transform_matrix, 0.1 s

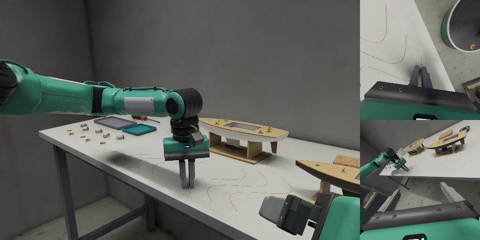R 608 -67 975, -2 90 -43, 89 -18 -42, 110. L 475 374 812, 1 -3 -100, -99 -11 0, 8. Camera 477 -300 1153, -2 97 -25, 100 1 -4
right matrix: 0.454 0.891 -0.016 0.608 0.392 -0.183 0.902 -0.067 0.800 -0.415 -0.432 0.975; gripper: 0.110
left matrix: 0.111 -0.994 0.008 0.475 -0.993 -0.112 -0.029 0.374 0.030 -0.005 -1.000 0.812; gripper: 0.008

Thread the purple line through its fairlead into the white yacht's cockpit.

right matrix: 0.453 0.891 -0.016 0.608 0.391 -0.183 0.902 -0.066 0.801 -0.415 -0.432 0.975
left matrix: 0.112 -0.994 0.009 0.475 -0.993 -0.112 -0.032 0.374 0.032 -0.005 -0.999 0.810; gripper: 0.009
